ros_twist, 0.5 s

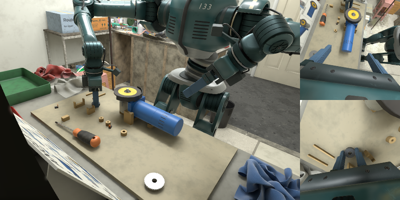R 433 -190 29, 0 0 -100, 58 81 0, 30. L 379 203 216, 0 -64 -77, -100 0 0, 110. Base. Camera 875 405 438, -71 -52 -47, -62 78 7

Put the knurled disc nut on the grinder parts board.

right_twist: {linear: {x: -0.001, y: 0.001, z: -0.006}, angular: {x: 0.00, y: 0.00, z: 0.00}}
right_gripper: {position: 0.045}
left_twist: {linear: {x: 0.000, y: 0.000, z: 0.000}, angular: {x: 0.00, y: 0.00, z: 0.00}}
left_gripper: {position: 0.110}
cmd_vel: {linear: {x: 0.000, y: 0.000}, angular: {z: 0.000}}
